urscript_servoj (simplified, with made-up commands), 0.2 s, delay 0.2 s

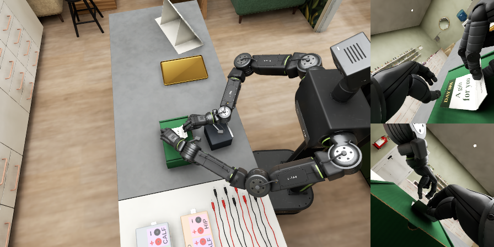R joints 62 35 -89 102 -24 -58 99, 625 -63 110, 71 14 -69, 68 11 72, 0, tips 12 37 104, 19 45 105, 5 45 104, -9 36 47, -18 35 43. L joints 60 10 -54 55 74 -28 -26, 719 -33 118, 37 -38 -85, -60 60 -53, 20, tips 13 -23 104, 20 -55 105, 5 -56 105, -8 -34 56, -18 -33 50. Torso joints 693. Base. Camera 599 508 1156, 2 -50 -86, -100 3 -4
right: servoj([1.0789, 0.6191, -1.5561, 1.7790, -0.4271, -1.0097, 1.7222])
right: rq_move(255)
right: set_thumb([0.012, 0.037, 0.104])
right: set_index([0.019, 0.045, 0.105])
right: set_middle([0.005, 0.045, 0.104])
right: set_ring([-0.009, 0.036, 0.047])
right: set_little([-0.018, 0.035, 0.043])
left: servoj([1.0551, 0.1816, -0.9488, 0.9523, 1.2934, -0.4850, -0.4607])
left: rq_move(193)
left: set_thumb([0.013, -0.023, 0.104])
left: set_index([0.020, -0.055, 0.105])
left: set_middle([0.005, -0.056, 0.105])
left: set_ring([-0.008, -0.034, 0.056])
left: set_little([-0.018, -0.033, 0.050])
set_torso([0.693])
set_base([0.000, 0.000, 0.0000])

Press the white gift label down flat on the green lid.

right: set_thumb([0.014, 0.047, 0.100])
right: set_index([0.018, 0.038, 0.102])
right: set_middle([0.004, 0.039, 0.101])
right: set_ring([-0.009, 0.035, 0.047])
right: set_little([-0.018, 0.035, 0.042])
left: servoj([1.0673, 0.0477, -0.9127, 0.7342, 1.4043, -0.4415, -0.6737])
left: rq_move(192)
left: set_thumb([0.013, -0.023, 0.105])
left: set_index([0.020, -0.056, 0.105])
set_base([0.000, 0.000, 0.0001])
